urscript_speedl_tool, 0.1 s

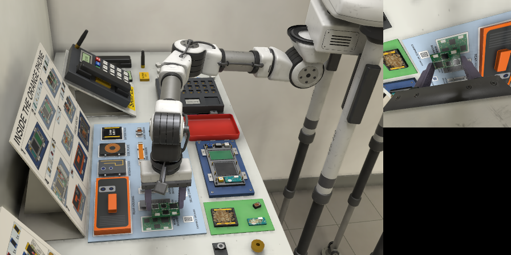R -12 740 710, 1 100 1, -99 1 -15, 65. Base. Camera 777, 4 58 81, 100 -7 0

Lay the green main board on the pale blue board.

speedl(in_tool([0.054, 0.050, 0.025, 0.00, 0.03, 0.00]), a=5)
rq_move(113)
set_base([0.000, 0.000, 0.00])
